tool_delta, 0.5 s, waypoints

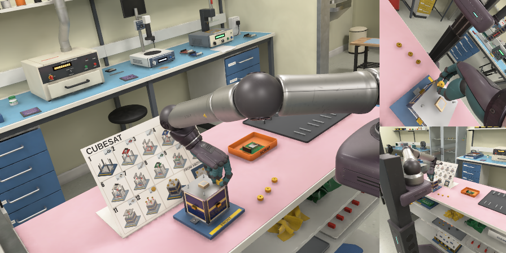R 4 597 912, 0 100 1, 90 1 -44, 11, tips 15 35 124, 24 61 125, 6 60 125, -10 43 56, -22 42 51. Base. Camera 1585, -6 41 91, 99 14 0

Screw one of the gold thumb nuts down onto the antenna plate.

R501501501499500651490t501522492i497489496m500488495r500500500l500500500 B500500500
